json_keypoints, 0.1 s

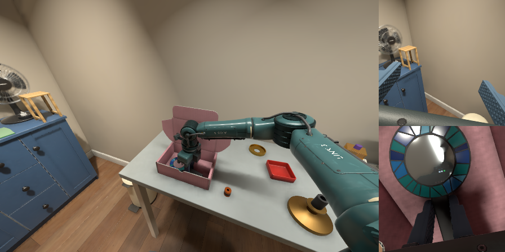R 493 -117 17, 0 2 -100, 67 -74 -1, 21. L 405 437 438, 99 7 -9, 4 -96 -29, 110. Base. Head -14 31. Camera 117 -22 479, 83 -21 -52, -25 -97 0
{"right": {"points": [493.1, -119.5, 137.1, 479.4, -101.9, 17.4, 507.0, -132.6, 16.9]}, "left": {"points": [285.7, 428.2, 448.8, 407.6, 374.5, 419.4, 402.2, 498.9, 456.7]}, "base": [0.0, 0.0, 0.000], "head": [-0.248, 0.545]}

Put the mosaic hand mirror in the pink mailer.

{"right": {"points": [493.2, -119.5, 137.1, 474.4, -96.3, 17.5, 512.0, -138.2, 16.7]}}
